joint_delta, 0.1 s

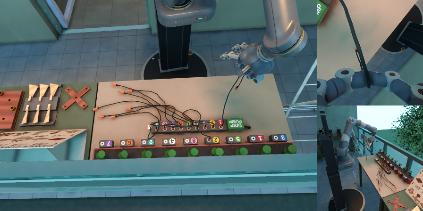R joints -49 34 -41 92 -6 96 125, 524 187 283, -29 -3 -96, -84 -47 27, 0, tips 0 -11 157, 30 95 176, 0 5 159, -30 95 176. Torso joints 741. Base. Camera 961 -172 1009, -42 0 -91, 13 99 -7

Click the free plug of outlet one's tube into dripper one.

R471512482494552471599500t500515490i500500500m500475482r500500500 B500500500
